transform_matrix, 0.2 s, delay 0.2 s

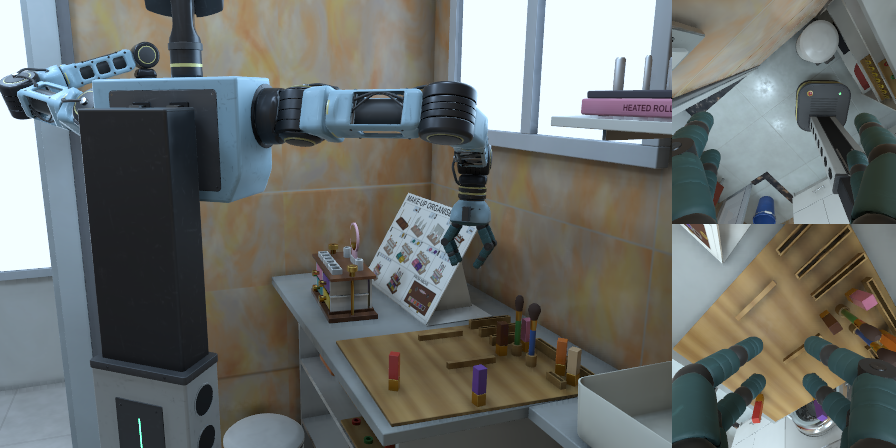R 323 -515 209, -7 2 -100, -9 -100 -1, 33, tips 18 -25 131, 19 24 131, -19 25 131, -19 -25 131. L 353 335 451, 0 0 -100, 0 -100 0, 112, tips 19 66 131, 19 -66 131, -19 -66 131, -19 66 131. Base. Camera -952 -696 568, 91 35 -21, 36 -93 -1
right matrix: 0.994 -0.086 -0.073 0.323 -0.085 -0.996 0.018 -0.515 -0.075 -0.011 -0.997 0.209; gripper: 0.033; thumb: 0.018 -0.025 0.131; index: 0.019 0.024 0.131; middle: -0.019 0.025 0.131; ring: -0.019 -0.025 0.131
left matrix: 1.000 0.000 -0.002 0.353 0.000 -1.000 0.000 0.335 -0.002 0.000 -1.000 0.451; gripper: 0.112; thumb: 0.019 0.066 0.131; index: 0.019 -0.066 0.131; middle: -0.019 -0.066 0.131; ring: -0.019 0.066 0.131
base: 0.000 0.000 0.000

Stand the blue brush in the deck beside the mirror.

right matrix: 0.966 -0.260 0.005 0.264 -0.260 -0.966 0.001 -0.625 0.005 -0.002 -1.000 0.179
left matrix: 1.000 0.000 -0.001 0.353 0.000 -1.000 0.000 0.334 -0.001 0.000 -1.000 0.451
